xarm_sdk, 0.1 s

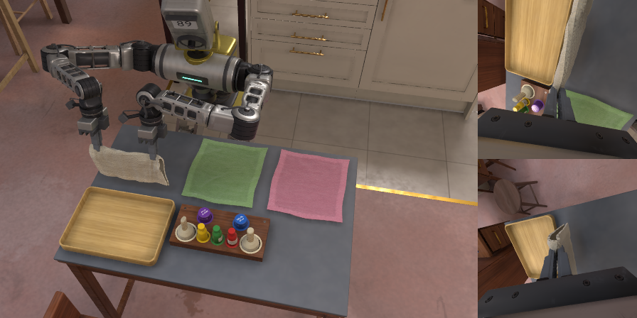R 438 -205 190, 28 4 -96, -95 -11 -29, 4. L 416 -14 191, 29 3 -96, -95 -11 -30, 4. Base. Camera 1197 575 1300, -59 -23 -77, -32 95 -3
right.set_servo_cartesian([437.6, -205.0, 190.2, -163.4, 0.2, -83.5])
right.set_gripper_position(34)
left.set_servo_cartesian([415.6, -13.7, 191.1, -162.8, -0.2, -83.2])
left.set_gripper_position(34)
base.move(0.0, 0.0, 0.0)

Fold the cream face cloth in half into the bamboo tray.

right.set_servo_cartesian([468.7, -199.7, 193.3, -158.7, 0.3, -83.6])
left.set_servo_cartesian([446.6, -8.4, 194.4, -158.1, 0.0, -83.3])
left.set_gripper_position(32)
base.move(-0.1, 0.0, 0.0)
